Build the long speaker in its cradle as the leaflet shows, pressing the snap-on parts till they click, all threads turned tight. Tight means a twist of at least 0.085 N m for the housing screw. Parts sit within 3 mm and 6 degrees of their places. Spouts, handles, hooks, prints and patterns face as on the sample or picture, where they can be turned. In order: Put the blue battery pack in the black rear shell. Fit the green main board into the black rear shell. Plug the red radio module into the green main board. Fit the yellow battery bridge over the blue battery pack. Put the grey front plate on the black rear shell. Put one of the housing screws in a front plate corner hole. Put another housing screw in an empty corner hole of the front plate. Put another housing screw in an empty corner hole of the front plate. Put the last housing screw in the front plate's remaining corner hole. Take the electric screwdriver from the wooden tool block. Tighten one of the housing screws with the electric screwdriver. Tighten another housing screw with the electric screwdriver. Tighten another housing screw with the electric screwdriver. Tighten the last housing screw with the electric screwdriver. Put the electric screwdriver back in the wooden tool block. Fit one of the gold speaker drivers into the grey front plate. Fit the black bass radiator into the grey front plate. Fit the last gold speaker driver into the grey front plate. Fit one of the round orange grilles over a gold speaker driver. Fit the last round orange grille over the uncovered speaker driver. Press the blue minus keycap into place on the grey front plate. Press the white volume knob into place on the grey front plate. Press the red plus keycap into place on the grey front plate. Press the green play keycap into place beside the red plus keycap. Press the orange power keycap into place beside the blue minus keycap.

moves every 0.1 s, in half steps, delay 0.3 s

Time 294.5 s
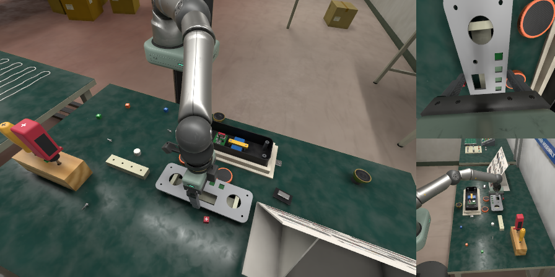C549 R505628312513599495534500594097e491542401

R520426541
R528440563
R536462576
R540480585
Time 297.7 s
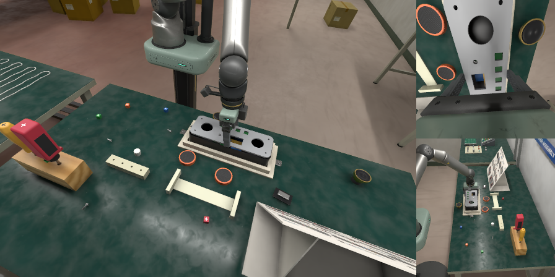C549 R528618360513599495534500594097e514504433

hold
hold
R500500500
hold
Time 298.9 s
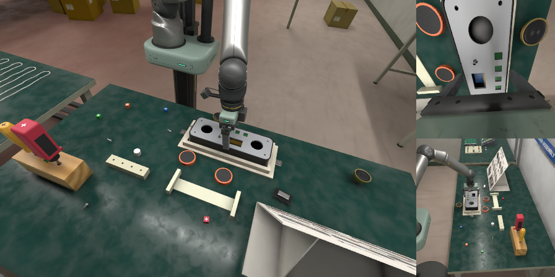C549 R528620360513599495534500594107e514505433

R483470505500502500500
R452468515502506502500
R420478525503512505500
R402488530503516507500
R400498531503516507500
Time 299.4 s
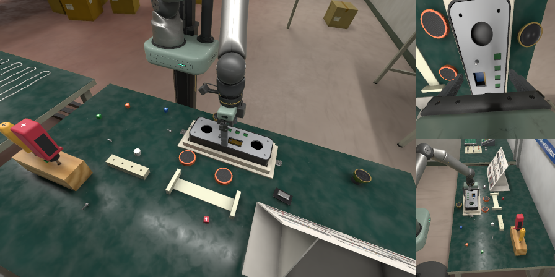C549 R523615361512599495536500593107e512500435

R400504531503516507500
R400506531503516507500e478486498
R400506531505518507500
R400508531505518507500
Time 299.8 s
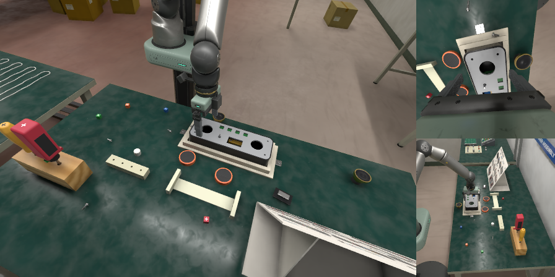C549 R501613367507600496547500588107e505494436

R400516529505516505500
R407526528503514505500
R430542523503512505500
R456552516503510505500
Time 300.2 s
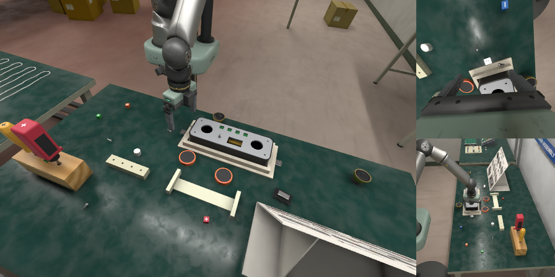C549 R479616374503600498558500582107e499491433

R478544506
R493526503
R500510500
hold
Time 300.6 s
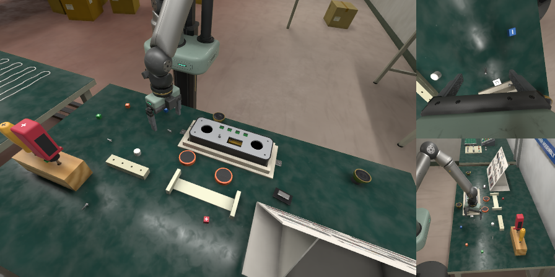C549 R468625377500600500564500577107e496496426

hold
hold
hold
R510510492509502508460
R519522485515504517460
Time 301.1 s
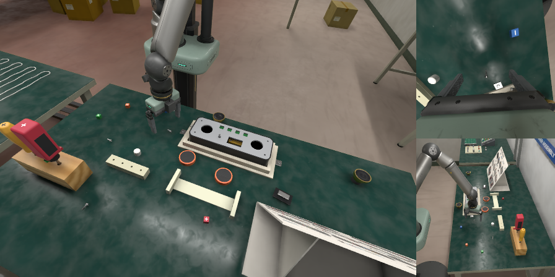C549 R468627377500600500564500577107e496496426

R520530483515504519460
R513530488511502514460
R507526493507502507464
R505518497
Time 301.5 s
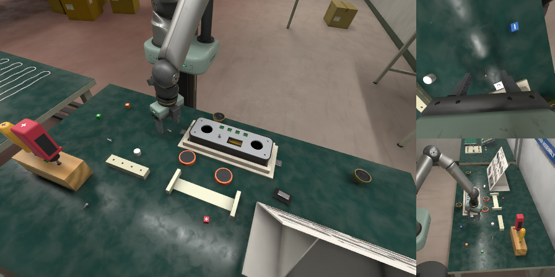C549 R471630375490599508565500576058e506506424

R500510500500500500500
hold
hold
R500502500500500500478
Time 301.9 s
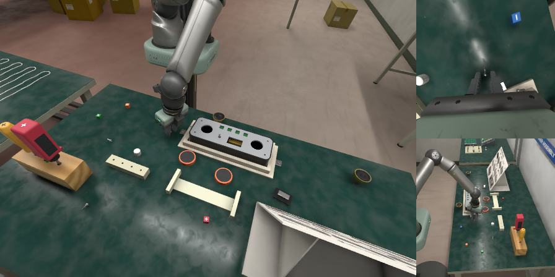C549 R472634374487598512566500575022e509511423

hold
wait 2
R500494500498498498500
R500480498493492493500
R503466495487484483500
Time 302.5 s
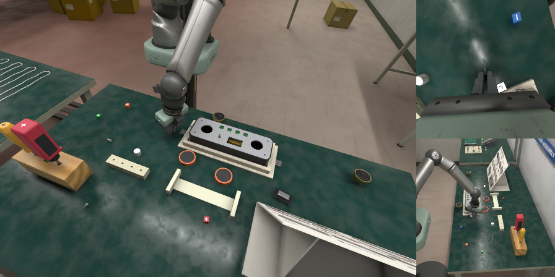C549 R472634374487598511566500575008e509511423

R509460494479476471500e425424510
R514460493477470463500
R514460491476468458500
R516460489478466457500
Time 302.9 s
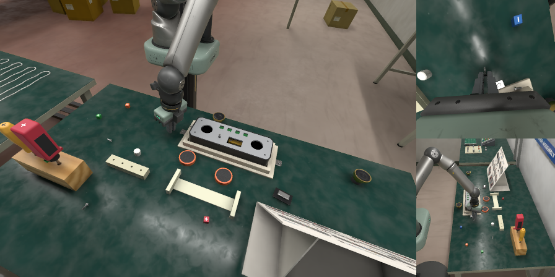C549 R473629373495600504559500581008e500500425

R520462490480466455500
R527466489485466454500
R529468487487466453500
R531472486489466453500
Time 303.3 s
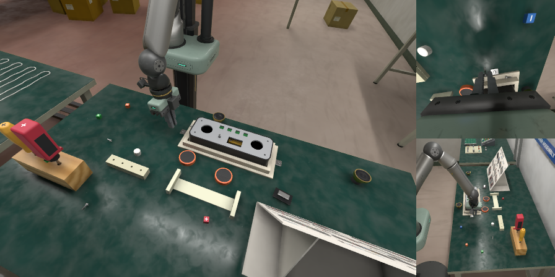C549 R476621372527596490537500593008e473488424

R533476486491466451500e450536462
R536482485496466450500
R537488487499466451500
R538490485503466452500
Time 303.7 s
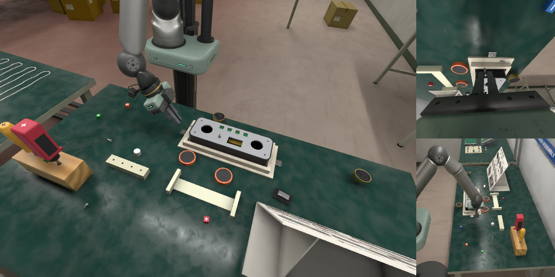C549 R484613368564577494509500600008e459492418

R538492485505466452500
R533496486507470454500
R529498487507476463500
R522504490505482474500
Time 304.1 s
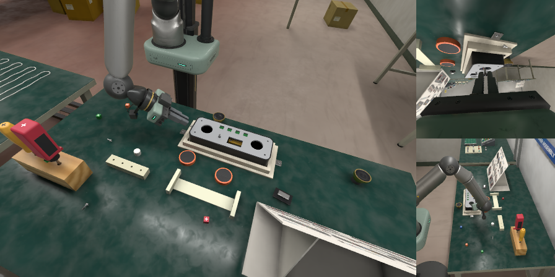C549 R492611365586549515483499599008e451508407

R513512494502492488500
R505512497503498496500
R500506500
R500502500500500500500
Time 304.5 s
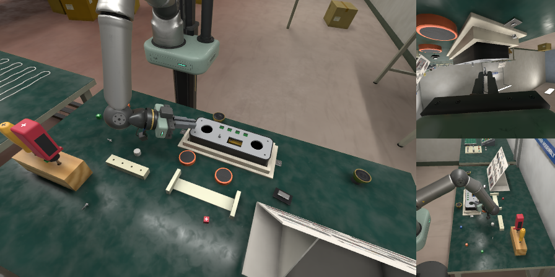C549 R497612363591530529470500595008e448522400

hold
hold
hold
hold
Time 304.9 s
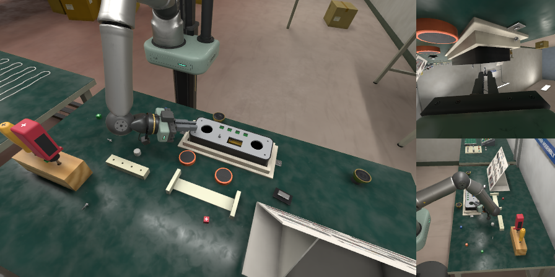C549 R497613363591529529470500595008e448523400

hold
R500502500
R496506497500500498500
R496508497501500496500
R498508500
R502506500
R502506500
R502506500
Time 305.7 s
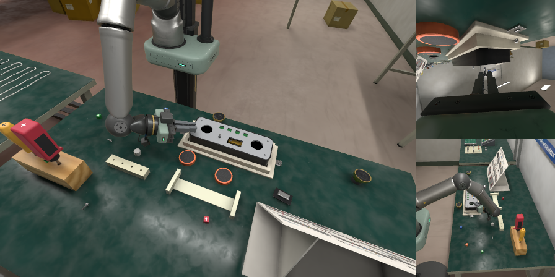C549 R496614363591528529469500595008e447525399

R502506500
R500508500
R500510500
R500510500
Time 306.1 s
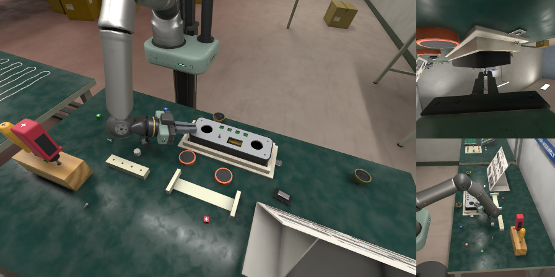C549 R497615363592528529470500595008e447526399

R500506500
hold
hold
R500500500500500500510
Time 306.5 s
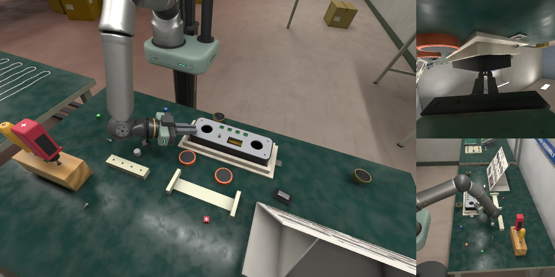C549 R497617363592528529470500595008e447527398

R500500500500500500508
hold
hold
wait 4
R498494500
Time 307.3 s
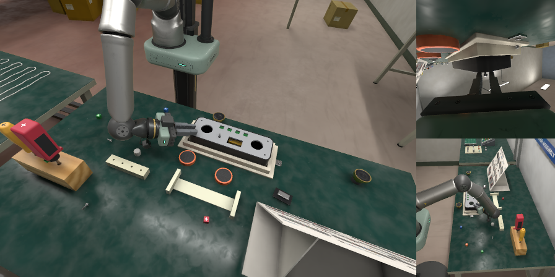C549 R497617363592528529470500595016e447527398

R494474501501500504500
R478460500502502513500
R443468501505506527500
R408484500508510542500e509438526
R392500499510512551500
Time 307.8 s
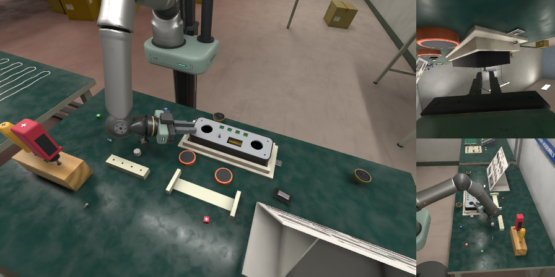C549 R495612363590531529470498595016e447522400

R390510501510514555500
R386516500507518556500
R386514498507520558500
R390514499505522558500
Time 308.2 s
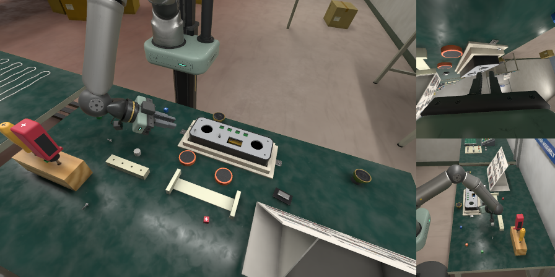C549 R472611363576560524483483597016e449509406

R388514498501526557500
R386512498499528557500e536480513
R384512498497528555500e539488508
R384518498494526552500
